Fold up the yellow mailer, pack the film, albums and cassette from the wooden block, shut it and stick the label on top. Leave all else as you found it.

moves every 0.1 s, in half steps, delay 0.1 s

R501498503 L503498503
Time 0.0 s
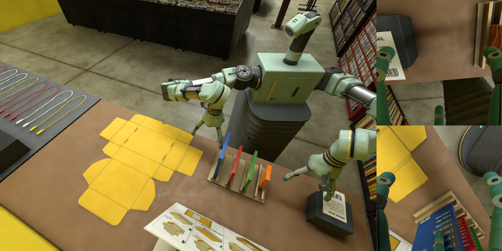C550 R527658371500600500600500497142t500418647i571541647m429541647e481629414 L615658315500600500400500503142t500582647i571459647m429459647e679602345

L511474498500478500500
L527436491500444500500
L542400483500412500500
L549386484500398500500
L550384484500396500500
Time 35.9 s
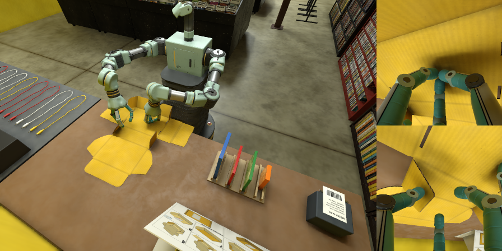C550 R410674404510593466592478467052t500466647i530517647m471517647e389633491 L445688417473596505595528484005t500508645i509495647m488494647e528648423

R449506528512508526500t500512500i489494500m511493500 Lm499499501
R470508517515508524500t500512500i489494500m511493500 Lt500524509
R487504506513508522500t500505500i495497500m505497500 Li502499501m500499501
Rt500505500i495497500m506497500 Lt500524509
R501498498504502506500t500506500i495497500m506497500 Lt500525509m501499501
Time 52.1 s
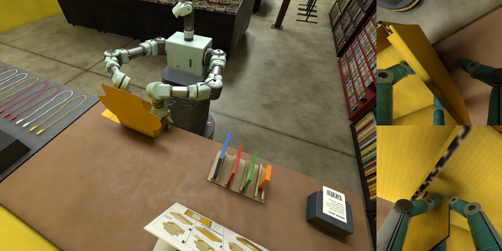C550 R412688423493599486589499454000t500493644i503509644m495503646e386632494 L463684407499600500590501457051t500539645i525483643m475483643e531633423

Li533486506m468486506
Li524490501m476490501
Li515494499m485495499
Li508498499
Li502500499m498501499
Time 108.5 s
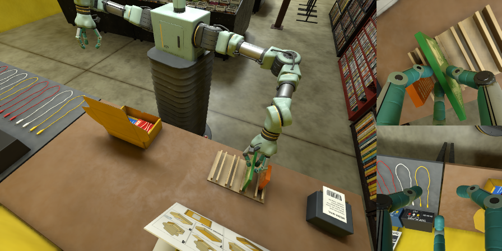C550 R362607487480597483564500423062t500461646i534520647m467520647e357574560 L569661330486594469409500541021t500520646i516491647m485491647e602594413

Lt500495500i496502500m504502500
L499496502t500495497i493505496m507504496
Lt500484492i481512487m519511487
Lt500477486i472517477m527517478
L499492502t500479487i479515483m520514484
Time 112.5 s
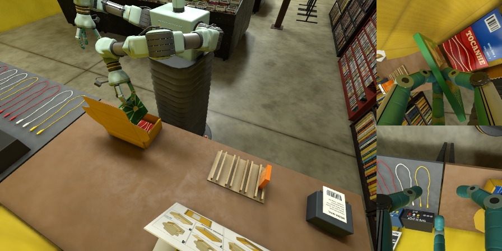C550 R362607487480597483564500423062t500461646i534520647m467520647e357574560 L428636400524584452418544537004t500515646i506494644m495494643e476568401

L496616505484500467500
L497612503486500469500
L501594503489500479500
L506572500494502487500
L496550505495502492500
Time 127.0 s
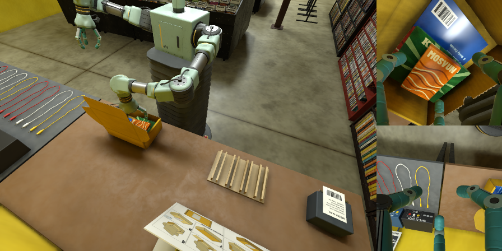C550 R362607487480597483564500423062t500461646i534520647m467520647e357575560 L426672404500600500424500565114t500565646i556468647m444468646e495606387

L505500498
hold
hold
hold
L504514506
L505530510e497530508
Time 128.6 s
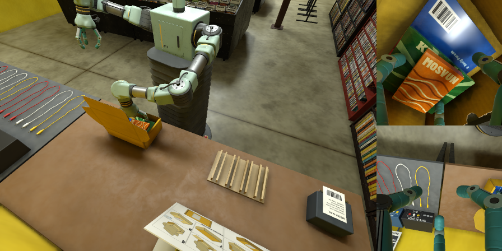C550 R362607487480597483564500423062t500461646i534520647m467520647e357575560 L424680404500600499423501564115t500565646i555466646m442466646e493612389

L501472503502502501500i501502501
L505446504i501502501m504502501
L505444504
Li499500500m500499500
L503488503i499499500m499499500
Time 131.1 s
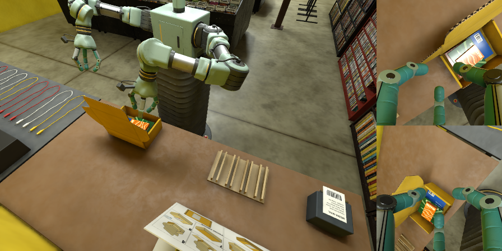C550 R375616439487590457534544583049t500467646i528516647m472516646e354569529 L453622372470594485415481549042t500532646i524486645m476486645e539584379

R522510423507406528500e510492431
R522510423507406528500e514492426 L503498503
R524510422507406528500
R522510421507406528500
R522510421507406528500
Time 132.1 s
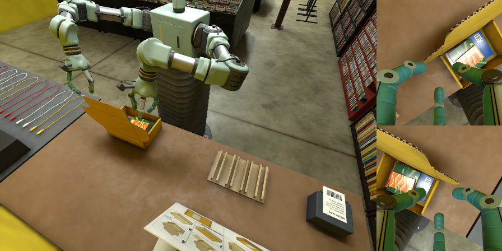C550 R385622404507594466411521539049t500467646i528516647m472516646e363566495 L453622372470594485415481549049t500532647i528484647m472484647e539584379

hold
R501496504
hold
hold
hold
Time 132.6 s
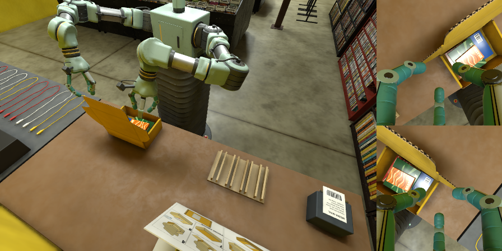C550 R385622402508594467407519532049t500467646i528516647m472516646e365566491 L453622372470594485415481549049t500532647i528484647m472484647e539584379

L499498502
R502498501 L497498503
R501498503
hold
L501498503
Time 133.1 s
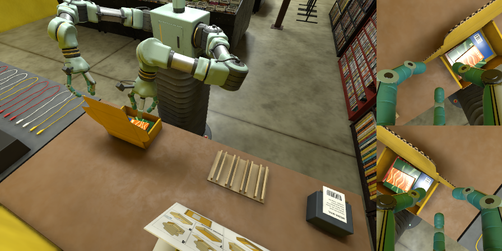C550 R385622402508594467407519532049t500467646i528516647m472516646e365566491 L452622372470594485415481549049t500532647i528484647m472484647e538584379

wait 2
R494528487 L494526487497500501500
R488558474 L488556474
R484582469499500502500 L484582467
R485586471 L485584471
R491582484497500501500 L491582484
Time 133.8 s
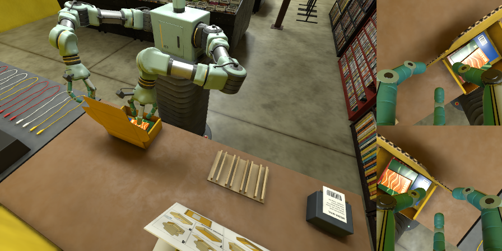C550 R384630399508594467407519532049t500467646i528516647m472516646e365571488 L451630368470594484415481549049t500532647i528484647m472484647e537588379

R498578499499506497500 L498576499499494502500
R507554511500536487500 L502556511510464508500
R515532518504572476500 L503532522522428515500
R525514524507602464500 L500514534532398518500
R536510530509614458500 L498508546537386520500
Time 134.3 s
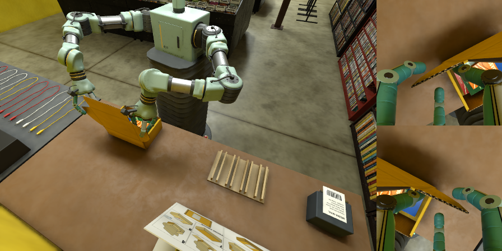C550 R383645397507594466416524548049t500467646i528516647m472516646e364581486 L450645367469594483408476532049t500532647i528484647m472484647e538599379

R545506527509620457500 L491504554539382521500e473550505
R552502521510622455500 L482502555541378523500t500501500i497499500
R555498512510624455500i495502499 L471498551541376523500
R558494504510624455500 L462496546541376521500i494498499
R556490493509620457500i493502499 L457490537539380521500i493498499e444514503
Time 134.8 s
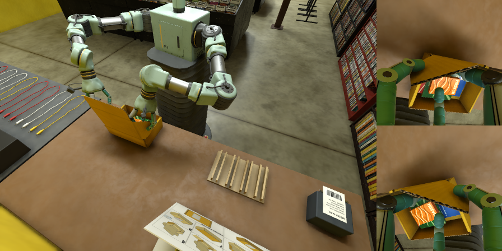C550 R393646402507594466495535594051t500468646i532515647m472516646e363584488 L447646377469594483426465442051t500532647i533485647m472484647e533609380

R547490487510606461500i493503499 L458490527536394519500i493497499e451488499
R522492493504546482500 L483490511514454507500i493498499e483464494
R494496506500480506500t500499500i494502499 L511496500493520495500e515464493
R472498518495430526500 L534496489477570487500i494499499
R467492522493414531500 L539490486473588486500i495500499
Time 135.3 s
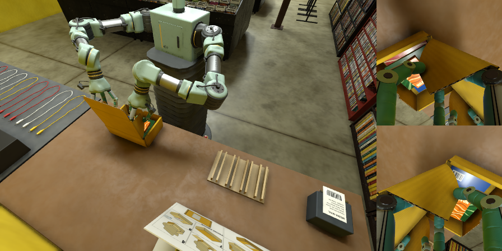C550 R400645400507594466551526582049t500468647i528518646m472516646e365586484 L441646382470594483471474408050t500533647i528483647m472484647e526606380

R465472519493412531500i497499500 L536472483471590485500
R465446519494420528500i498498500 L531446484473582486500i498501499
R475410527496450518500t500501500i499498500 L521408495482552491500i499502500
R481390540498484506500i500498500 L514378509493520495500i501502500
R457404555501504498500i503499500 L503358520503494499500i503501501
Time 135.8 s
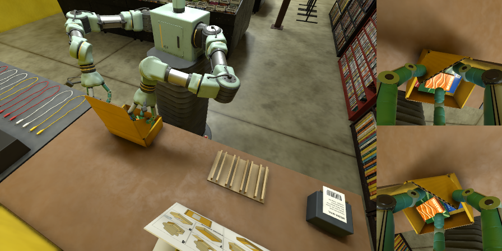C550 R392638404507594466490535593048t500467647i525518646m472516646e362579490 L448638378469594483422465448048t500533647i525482646m472484647e535595379

R419436560502510494500 L491358518504482499500t500499500i501502501m501500500
R389472547505518487500 L451386499506460496500i502501501
R383490523506530477500t500496500i505502500m496502500 L410420478508440490500
R411500487509544465500t500487500i512506500m489507500 L382452461509428486500t500499500
R445504459509554458500t500479500i518510500m482510500 L380466456510426484500
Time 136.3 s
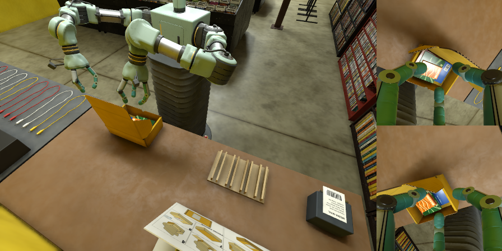C550 R376624414510594467501533594050t500467646i528517646m471516646e358573503 L443611379475595480433468433047t500532647i527485647m472484647e523576380

R479502435511562451500t500477500i521512500m480512500 L410478467504442489500
R491500424513568447500 L456486482502466494500
R497498420514572443500 L493492495498488499500
R500500419514574443500
R502500437512560455500
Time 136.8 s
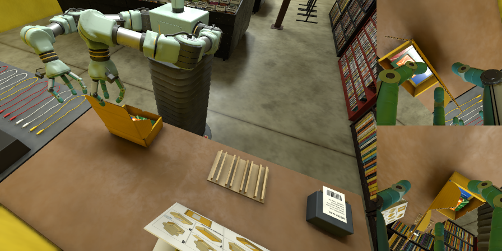C550 R368626401530589466553514584101t500441647i551529647m450529647e362579491 L425607372490597479460477411047t500531647i527485647m472484647e500568388

R500500464
hold
R500496500498502499500
hold
hold
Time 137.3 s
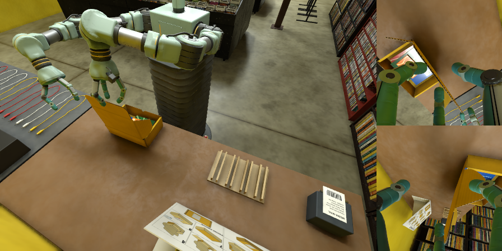C550 R367626392538584462574497567103t500441647i552530646m449530647e366583483 L425607372490597478460476412047t500531647i527485647m472484647e500568388

R505498504
hold
L504498499
L504498499
hold
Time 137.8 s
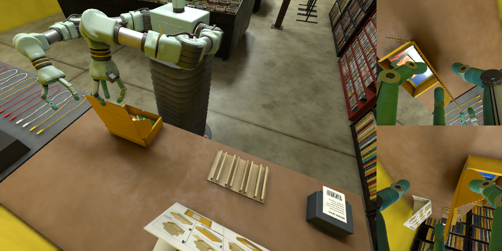C550 R368626392538584461574498567103t500441647i552530646m449530647e366583483 L426607372490597478460476412047t500531647i527485647m472484647e500568388

hold
L503500503t500499500i499500500
L508518513503498499500m501501500
L511540521
L511558521505498498500
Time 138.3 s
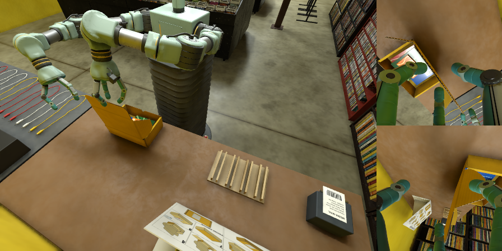C550 R367626392538584461574498567103t500441647i552530646m449530647e366583483 L426609373490597479460477411046t500530647i526485647m473484647e500568387

L508560513505500498500t500496500i496503500m503502500
L504542506t500495500i495503500m504502500
L503520503t500495500i495503500m504502500
Lt500495500i495503500m504502500
Lt500495500i495503500m504502500
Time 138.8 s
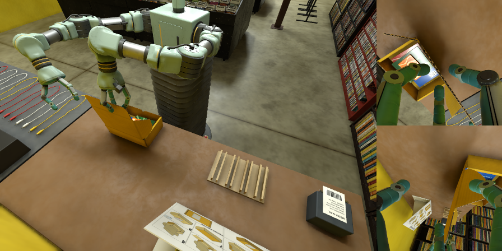C550 R367626392538584461574498567103t500441647i552530646m449530647e366583483 L427618375492598481460479411036t500525647i522488647m477487647e501575385

Lt500495500i495503500m504502500
Lt500495500i494503500m504503500
Lt500495500i494503500m504503500
Lt500495500i494503499m504503500
Lt500495500i494503499m504502500
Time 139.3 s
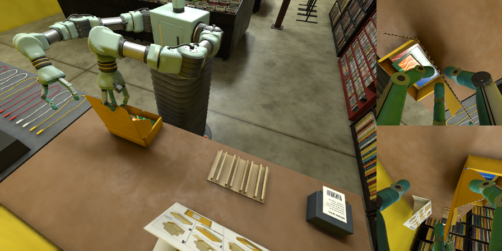C550 R367626392538584461574498567103t500441647i552530646m449530647e366583483 L427618375492598481460479411021t500518647i514492647m482490647e501575385

Lt500495500i495503500m504502500
Lt500495500i496503500m505502500
Lt500495500i496503500m505502500
Lt500499500i495503500m505503500
L504498506497500501500i494503499m505503500
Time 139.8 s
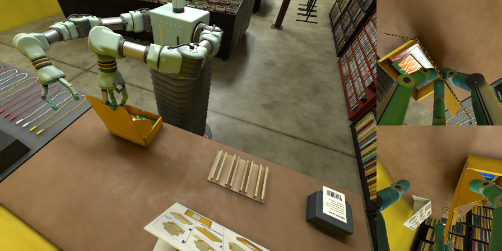C550 R368626392538584461574498567103t500441647i552530646m449530647e366583483 L427618375492598481460479411008t500512647i509495647m488493647e501575385

L511502521487500506500m505503500
L520506539477500511500m505503500e523520489
L526514552467500516500t500499499m505503499
L527522554464500517500t500487493i486509490m514508490
L525532549464500517500t500476486i473516477m526515478e515506495
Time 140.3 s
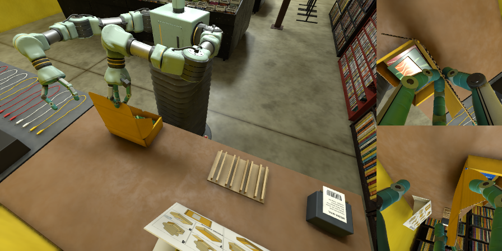C550 R367626392538584461574498567103t500441647i552530646m449530647e366583483 L430620381485593467462464415003t500514648i506496647m493496648e505577384

L520542544465500515500t500468478i465521464m534519466e507496498
L516554533467500514500m533518468e497494501
L513566528472500513500t500469479i467519467m532517469e488500504
L515568529t500481488i477512480m522511481e486506503
L519562537496500501500t500492496i493504493m508503494e483502505
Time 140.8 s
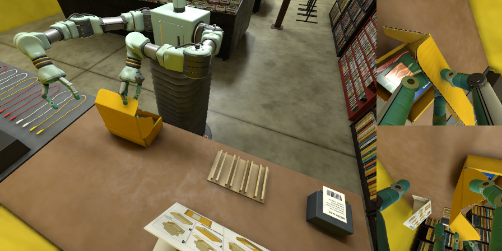C550 R368625393538584461574498567103t500441647i552530646m449530647e366583483 L433627389474578444469438428000t500510645i504498646m495497645e507575383

L520562539512500491500t500511502i514492500m487492501e483506505
L517570534520500486500t500504502i510494501m491495501e490520498
L511572521527500484500t500509501i519492501m483492501e498536493
L509558516528500487500t500499499m488496501
L510508514533500484500t500503497i518494498m483494499
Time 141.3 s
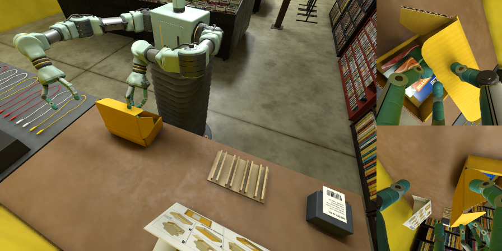C550 R368626392538584461574498567103t500441647i552530646m449530647e366583482 L436638396477583449466444425031t500528648i518488647m482488646e504575384

L509444512536500483500t500502498i505498500m495498500
L503396497540500483500t500511499i507496501m492496500
L506386477545498487500t500509499i502498501m498498500
L534398446547488506500t500518499i509494500m490494500
L570416423545478529500t500520500i515491500m485491500
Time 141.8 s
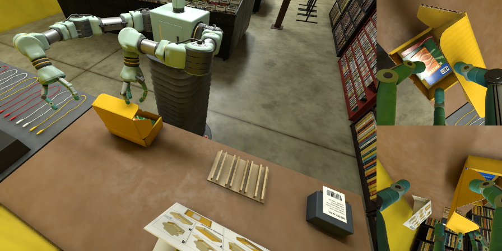C550 R367626392538584461574498567103t500441647i552530646m449530647e366583483 L438625396487596474462471412054t500537646i530483647m470483646e509571384

L601430409543468545500t500522501i521488500m479488500
L611438404540464553500t500514501
L605450400538464552500
L586472399535466549500
L536520407526476535500
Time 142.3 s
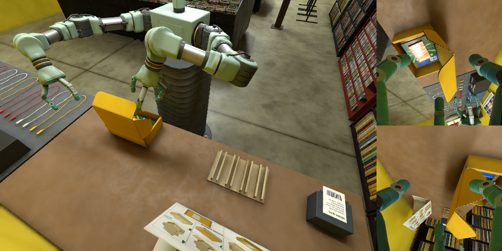C550 R368626392538584461574498567103t500441647i552530646m449530647e366583483 L457611376457590498491494401102t500560646i551471647m449471647e545580381

L484570420514486520500
L444606433
L435612440
L454578462
L480538484
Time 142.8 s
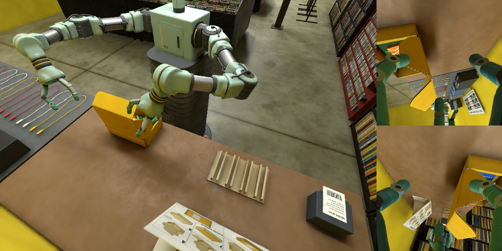C550 R367626392538584461574497567103t500441647i552530646m449530647e366583483 L452628359447584503500503400103t500560646i552471647m449471646e550594381

hold
hold
hold
hold
hold
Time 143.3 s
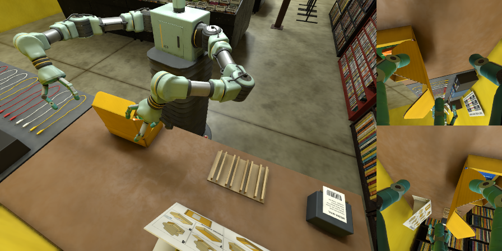C550 R368625392538584461574498567103t500441647i552530646m449530647e366583483 L451631358446584502500502400103t500560646i552471647m449471646e547597380

L497498503
L494498504
L495496507
hold
hold
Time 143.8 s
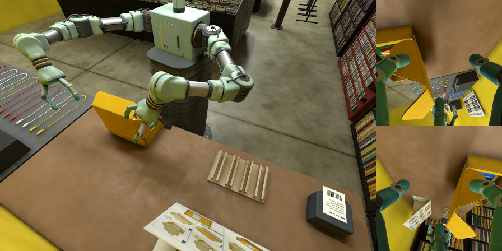C550 R368626392538584461574498567103t500441647i552530646m449530647e366583483 L450631358447584502500502400103t500560646i552471647m449471646e547597380

hold
R530508506t500498500i501501500m498501500 L490500526502498501500t500501500i501499500m499499500
R559520509500502500500 L480504548
R581530510 L480504550502498501500
R585530512503502499500t500505500i496497500m504498500 L488500534500496500500t500495500i497502500m504502500
R581522512504508495500t500510500i490494500m510494500 L485500531504490501500t500494500i495503500m506504500
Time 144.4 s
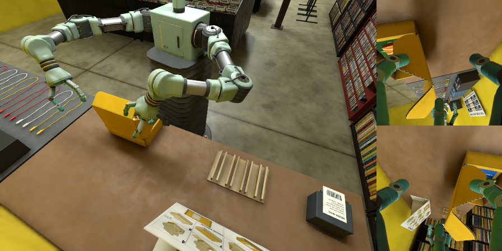C550 R375629393537584461575498566105t500439647i552531646m448530647e364585486 L448632364446584502501503400105t500561646i552470647m448470646e546598380

R579514512505514493500t500504500i497498500m503498500 L472502543508486503500t500486500i484509500m517510500
R572506507501514492500t500502500i495497500m504497500 L460504551507488505500t500497500i496502500m505503500
R563504508494504494500t500503500i495498500m504497500 L460502551502498507500t500496500i496501500m504502500
R553508524489484494500t500499500i493497500m506497500 L480508556496516511500i493503499m506504499
R545514546485468495500t500510500i481491498m517490498 L501514566493532514500t500490499i481509497m518510497
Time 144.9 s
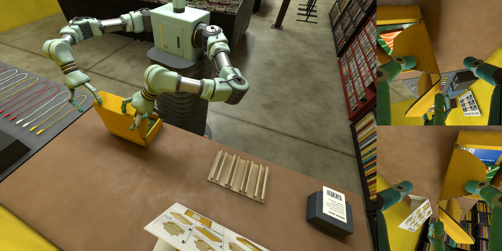C550 R392632394538583460579494561091t500446647i547526646m454526647e362588489 L442632372444583501508506400084t500552647i545476647m458476647e542600380

R540522561483454494500t500521497i469484492m529483492 L519522571494546517500t500478496i469515492m527516492
R537526562484446492500t500522496i471485492m528485492 L524528568494554517500t500501500i502495500m495495500
R536534558487438495500t500496500i509507501m492508501 L521534565493562512500i511490502m487489502
R536540553490430503500t500493502i516512505m486512505 L514538560492568505500t500505502i514488504m486489504
R534544546495426515500t500481502i529520504m472519504 L510542555485572495500t500506501i514490501m490494501
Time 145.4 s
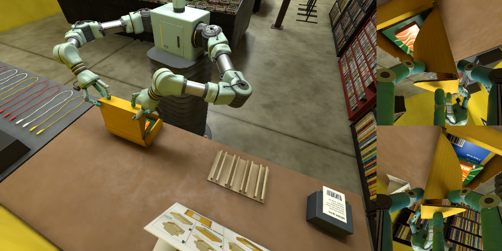C550 R401637405554577466555499584043t500464644i523512642m476512642e359595495 L444637387438577517474500403068t500545646i535480646m465480646e549607382

R531548543502428524500t500495501i514510501m487510501 L509546550483570483500i509493499
R526558546531450520500t500490500i516511499m484510499 L518556551505550463500t500512500i514491498m492496500
R520564552557476514500t500493500i514508498m493504499 L524564551529526449500t500511499i511493498m493496500
R513548541555496507500t500494500i507503500m498500500 L521548537532506454500t500509499i504498500m494497500
R506524524t500497500i497497500m503497500 L512524519i497504500
